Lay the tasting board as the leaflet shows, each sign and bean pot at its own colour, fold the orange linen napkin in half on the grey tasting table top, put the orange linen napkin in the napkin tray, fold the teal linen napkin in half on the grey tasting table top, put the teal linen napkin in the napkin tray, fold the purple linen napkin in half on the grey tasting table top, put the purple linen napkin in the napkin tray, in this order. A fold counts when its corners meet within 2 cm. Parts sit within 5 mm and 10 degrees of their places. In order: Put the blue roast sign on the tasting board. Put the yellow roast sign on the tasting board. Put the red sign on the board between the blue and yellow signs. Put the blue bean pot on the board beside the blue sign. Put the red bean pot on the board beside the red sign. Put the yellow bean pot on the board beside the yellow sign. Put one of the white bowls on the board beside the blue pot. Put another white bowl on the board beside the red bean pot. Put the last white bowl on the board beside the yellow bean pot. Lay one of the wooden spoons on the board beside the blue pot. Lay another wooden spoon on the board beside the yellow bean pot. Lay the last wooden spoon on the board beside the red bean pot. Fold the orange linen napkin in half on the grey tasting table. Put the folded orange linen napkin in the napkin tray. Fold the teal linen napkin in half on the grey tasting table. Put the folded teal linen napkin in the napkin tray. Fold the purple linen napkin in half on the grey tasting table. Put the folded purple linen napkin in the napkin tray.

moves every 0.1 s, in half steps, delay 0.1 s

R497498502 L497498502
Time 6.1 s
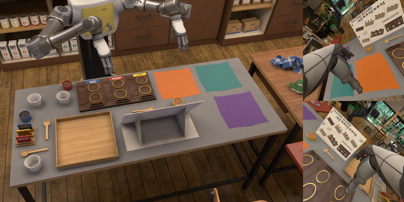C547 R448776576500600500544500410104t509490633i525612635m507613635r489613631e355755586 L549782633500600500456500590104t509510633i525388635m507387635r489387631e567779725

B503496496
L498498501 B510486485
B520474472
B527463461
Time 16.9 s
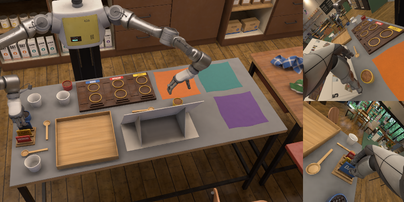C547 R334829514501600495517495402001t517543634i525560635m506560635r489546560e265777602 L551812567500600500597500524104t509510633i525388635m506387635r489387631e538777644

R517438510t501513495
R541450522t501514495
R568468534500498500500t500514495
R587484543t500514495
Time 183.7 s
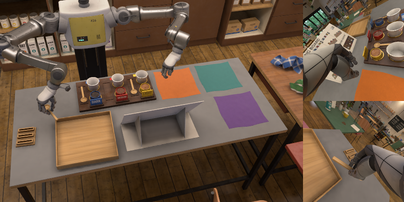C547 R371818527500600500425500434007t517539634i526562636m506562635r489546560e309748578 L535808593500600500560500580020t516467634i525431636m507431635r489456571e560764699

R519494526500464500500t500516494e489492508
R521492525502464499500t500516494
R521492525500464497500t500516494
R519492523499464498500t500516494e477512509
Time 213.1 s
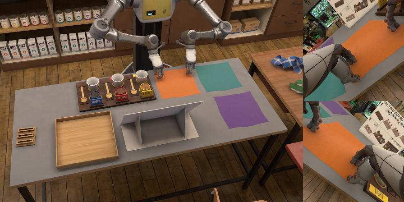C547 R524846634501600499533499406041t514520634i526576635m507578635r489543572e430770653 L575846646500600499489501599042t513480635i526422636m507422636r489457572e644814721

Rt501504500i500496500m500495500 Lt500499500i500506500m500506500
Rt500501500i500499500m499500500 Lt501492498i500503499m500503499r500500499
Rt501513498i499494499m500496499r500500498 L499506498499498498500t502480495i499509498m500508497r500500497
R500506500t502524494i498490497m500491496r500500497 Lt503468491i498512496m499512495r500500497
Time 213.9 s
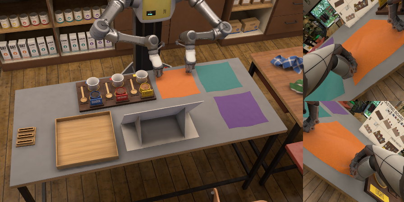C547 R524847633501600499532498405000t519548627i524560632m506559630r489543567e430771653 L575847645500600498488502599000t519450628i524439633m506442631r489457567e644815721

Rt498497503i500497500m501500502r500501497 Li502488503m500488504
Rt498495503i500498500r500501497 Li502487503
Rt498494503i500499501m500501502r500501497 Lt499507502i502489502
Rt498488504i501509502m500508503r500499507 Lt499507502i501492502
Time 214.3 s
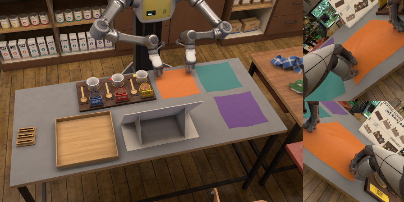C547 R524846634501600498532498405000t518546630i525558633m507559632r489544564e430771653 L575846646500600498488502599016t516464633i525432635m506431635r489457571e644815721

Rt498488503i501514502m500511502r500498507 Lt499507502
Rt498489502i501516502r500500506
Rt498490502i500512501m500506501r500501502 Lt499506501
Rt498490502i500508501m500502501 Lt499507501i500498500
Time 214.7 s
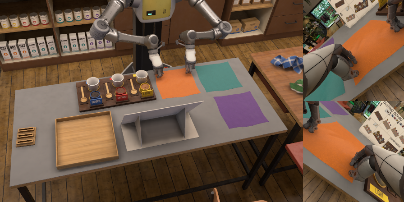C547 R524846634501600498532498405015t517537633i525569635m507568634r489543570e430771653 L575846646500600498488502599021t516466634i526427636m506430635r489457571e644815721

R500500500t498490502m500500501 L500498500
Rt498490502i501502501 Li500499500
R500500503t498491502i501498500 L500500503t499505501i500502500
Ri500496500 Li500504500
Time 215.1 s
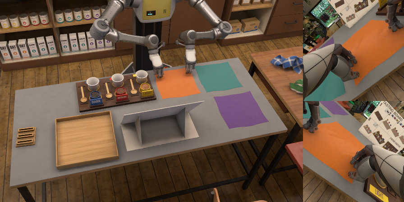C547 R524846633501600498532498405023t516533634i526575636m507569635r489544571e430771653 L575846645500600498488502599026t515471635i526426636m506430635r489457571e644814721

Rt499492502i500495500 L500500503t500502500
Li500502499
Ri500498500 Lt500501500
R498498504 L500496503
R498496504 L500492503
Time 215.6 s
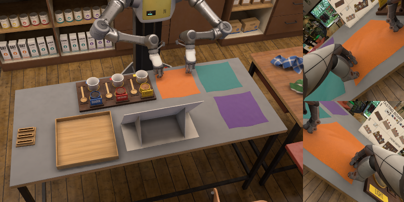C547 R524846634501600498532498405022t515531635i526570636m507569636r489544571e430770653 L575846646500600498488502599024t515471634i526430635m506430635r489457571e644814721

R498494501t499495501 L500490500t500499500
R498492501t500498500 L500492500t500498500
Rt501503499 Lt500498500
Rt501506499 Lt500498500
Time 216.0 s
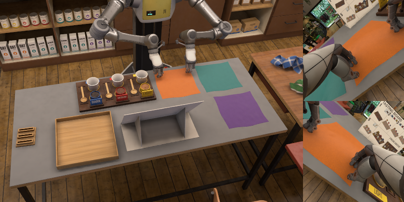C547 R524845634501600498532498405028t514525636i526570636m507569636r489544571e429770653 L575845645500600498488502599023t515470634i526430635m506430635r489457571e644814721

Rt501505499
hold
Rt500499500i500502500m500502500 L500498503t500503500i500497501m500497501
Rt499495500i500505500m500506500 L498498504t499506500i500494501m500494501
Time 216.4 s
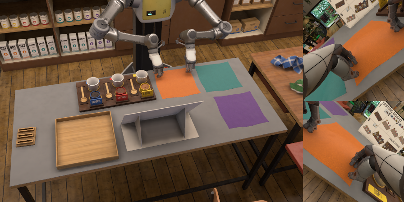C547 R524845634501600498532498405022t515531634i526570636m507569636r489544571e429770653 L575845645500600498488502599021t515468634i526430635m506430635r489457571e644814721

Rt499492500i500508500m500509500 L499498506t499509500i500491500m500491500
R501498504t498490500i500510500m500510500 L499498506t498510500i500490500m500490500
Rt498490500i500511500m500510500 L499498506t498511500i500489500m500489500
R500498503500502500500t498489500i500511500m500510500 L499498506t498511500i500490500m500489500
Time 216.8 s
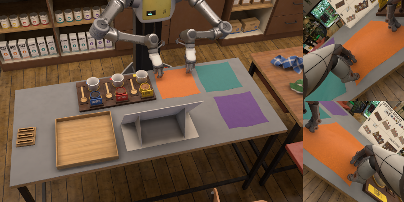C547 R524845634501600498532498405039t514523635i526578636m507579636r489544571e429770653 L575844646500600498488502599040t514477635i526421636m506421635r489457571e644814721

R500500503m500508500 L499500506498498501500i500493500
L499500506
R499498506 L498498507
L498498507
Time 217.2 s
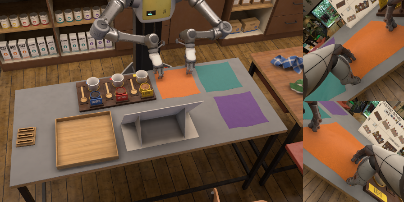C547 R524845634501600498531498405060t512513635i526589636m507589636r489544571e430770653 L575845647500600498487502599061t512488635i526411636m506410635r489457571e644815722

L499498506
R500500503499502498500 L499498506
L499498506
R501498504
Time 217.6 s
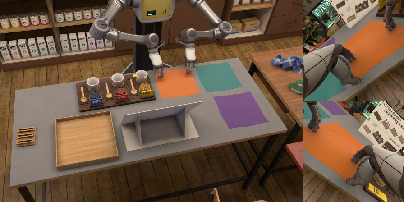C547 R524845635501600498531498405061t512512635i526589636m507590636r489544571e430770653 L575844648500600498487502599062t512488635i526410636m506410635r489457571e644815722

L499498506
R500498503
hold
hold
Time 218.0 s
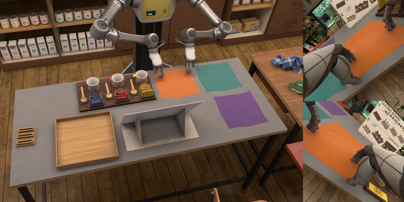C547 R524845635501600498531498405061t512512635i526589636m507590636r489544571e430771653 L574844648500600498487502599062t512488635i526410636m506410635r489457571e644815722

R498500501 L500502500
R500504503 L498504501
R500504503 L500504503
R500504503 L500504503499498498500
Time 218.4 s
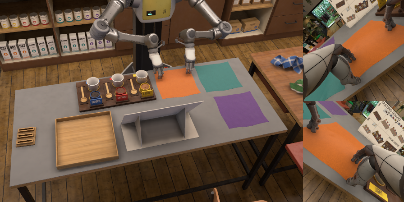C547 R524845635501600498531498405061t512512635i526589636m507590636r489544571e430771653 L574845648500600498487502599062t512488635i526410636m506410635r489457571e644815722

R498504501 L501504502
R498504501 L498504501
R498504501 L501504502
Rt500499499
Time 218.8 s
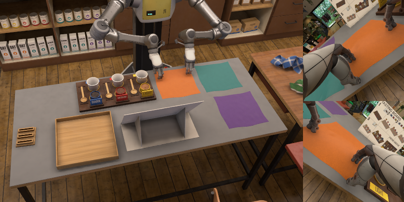C547 R524846635501600498531498405061t512512635i526589636m507590636r489544571e430772653 L574846648500600497486503599062t512488634i526410636m506410635r489457571e644816722

Lt500500499
hold
Rt500502500i500499500m500498500 Lt500498500i500501500m500502500
R500502500t501506501i500495500m500495500 L500502500t501494501i500505500m500505500
R500502497t501509501i500492500m500491500 L500502497t501491501i500508500m500508500
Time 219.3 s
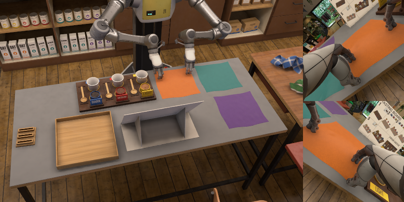C547 R524846635501600498531498405061t512512634i526589636m507589636r489544571e430772653 L574846648500600498486502599061t512489634i526411636m506411635r489457571e644816722

R501502494t502512501i500490500m500489500 L501502494t502488500i500510500m500510500
R501504492i500490500m500489500 L501502492t502490500i500510500m500511500
R501504492t502511500m500495500 L503504490t502490500m500505500
R501504492t502513499i500495499m500496499 L502504493t502489500i500505500m500505500
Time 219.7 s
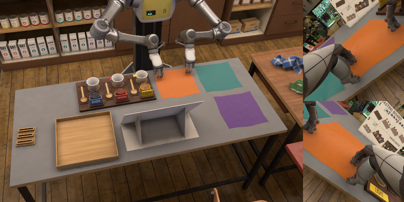C547 R524846634501600499531498405045t513514635i526576636m507576636r489544571e430771653 L575846647500600498486502599044t513484635i526423636m506424636r489457571e644816722

R501504492t502513499m500498500 L502504493t502487500
R501504492t501513498i499493499m500494499r500500499 L504504492t501493499i499505499m500503499
R501504492t502522495i498488498m500489497r500500497 L504504492t502483497i499510498m500508498r500500498
R501504492t503529491i498485496m499485495r500500497 L502504493t502474494i498514497m500512497r500500497
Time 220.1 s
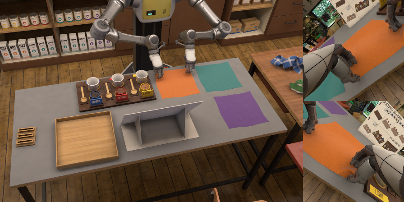C547 R525846633501600499531498405029t514524634i525569635m507570635r489544570e430771652 L575846646500600498486502599036t513481635i526429635m506428635r489457571e643815721

R502502493t501520494i499489497r500500497 L502504493t502474494i499511497m500511497r500500497
R502498496t499503500i500496500m500496500r500500497 L501500494t500502501i501491501m500493501r500500502
Rt498496502i501500501m501500501r500500497 Lt498513504i501486503m500489503
Rt498495502i501500501m501500502r500501497 Lt498512503i501485503
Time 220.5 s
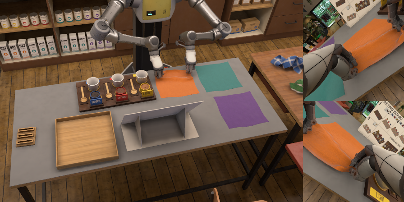C547 R525846631501600498531498405001t518542630i524559633m506559632r489544566e430772652 L575846644500600498486502599013t517463632i525434634m506432634r489457570e643815721

Rt498495502r500501497 Lt498508502i500494501
Rt499496502i500500501 Lt499507501
Rt499496502i500500501m500500501 Lt499507501
Rr500500502 Lt499508501i500502500
Rt499495502m500500501r500500503 L501500504
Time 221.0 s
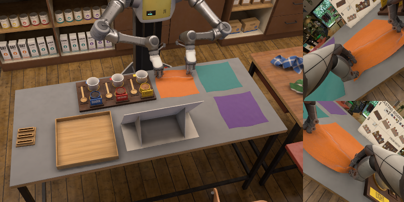C547 R525846631501600498531497405004t517538632i525558634m507560634r489545563e430772652 L575846644500600497486503599027t515469634i525425636m506427635r489456571e643815721

Rr500499504 L501496504t499507502
Ri500500501 L500492503i500501500
Rt499496501r500500502 L498490501t499504501
Ri500499500r500500502 L498492501t500498500
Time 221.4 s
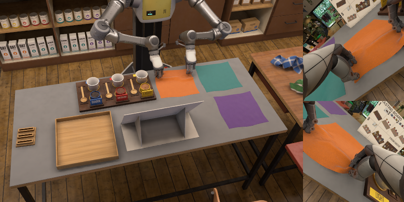C547 R525846631501600498530497405004t517538633i525559635m507559635r489544567e430772652 L575845644500600497486503599032t514476635i525427636m506427635r489456571e643815721

Rm500499500 Lt501496499
L501496502t501495499
Rr500500501
hold
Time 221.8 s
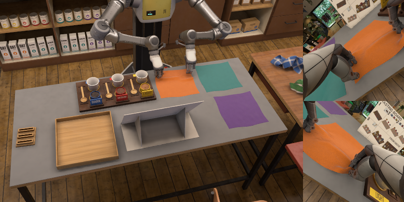C547 R525846631501600498530497405004t516537633i525558635m507559635r489544569e430772652 L575844644500600497486503599029t515473635i525427636m506427635r489456571e643815720

Lt500503500i500497500m500497500
Lt499506500i500494500m500493500
Lt499509500i500491500m500491500
Rr500500501 Lt498510500i500490500m500490500
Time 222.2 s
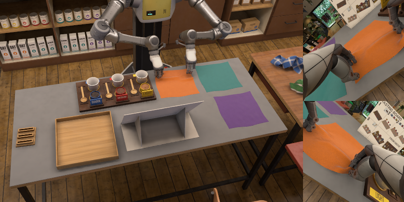C547 R525846631501600498531497405004t516537633i525558635m507559635r489544569e430772652 L575844644500600497486503599034t514474635i525424636m506424635r489456571e644814720

L500500500501502502500t498511500i500489500m500490500
Lt499509500i500491500m500492500
L500498500
hold
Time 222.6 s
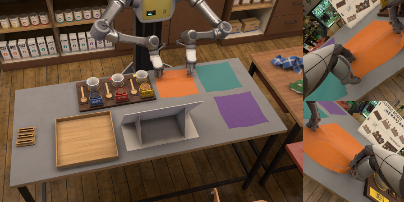C547 R525846631501600498531497405004t516537633i525558635m507559635r489544570e430772652 L576845644500600498487502599062t512488635i525410636m506410635r489456571e644814721

L500498500502500499500
L499498498
hold
hold
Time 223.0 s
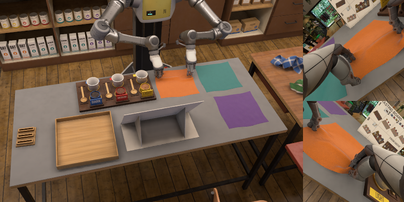C547 R525846631501600498531497405004t516537633i525558635m507559635r489544570e430772652 L576844644500600499487501599064t512489634i525409636m506409635r489456571e643814720

L500498500501500502500
hold
hold
hold
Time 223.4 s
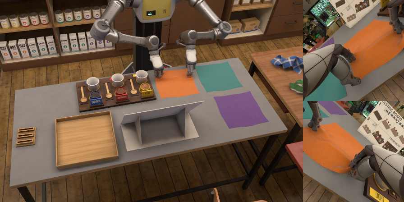C547 R525846631501600498531497405004t516537633i525558635m507559635r489544570e430772652 L575844643499600499487500599064t512489634i525409636m506409635r489456571e643814720

L500500503
L500504503
L500506503
L501506502
L501506502
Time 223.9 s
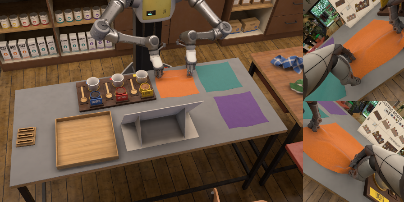C547 R525846631501600498531497405004t516537633i525558635m507559635r489544570e430772652 L575845643499600499487501599064t512489634i525409636m506409635r489456571e643814720

L498504501
L498502501
Li500499500m500501500
L500502503t500496500i500501500m501503500r500500499
Lt500491499i500504499m500505499r500500497
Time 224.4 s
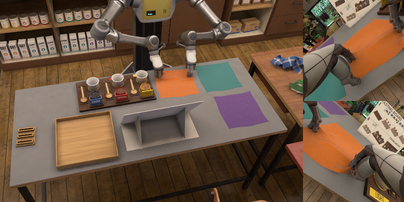C547 R525846631501600498531497405004t516537633i525558635m507559635r489544570e430772652 L576846643500600499487501599064t512490634i525408636m506410635r489456571e643815720

Lt501485498i500507499m500507499
Lt502475496i499512499m500512498r500500497
Lt502472494i499515498m500515497r500500497
Lt501478494i499516498m500514497r500500497
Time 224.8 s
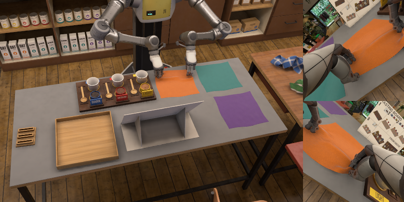C547 R525846631501600498531497405004t516537633i525558635m507559635r489544570e430772652 L575846643499600499487501599035t515470632i525417635m507421633r489456567e643815720

Lt500486496i499514498m500512498r500499497
Lt499491498i500510499m500509499r500499497
Lt497518506i501494502m500494504r500501507
Lt497516507i501494503m500494505
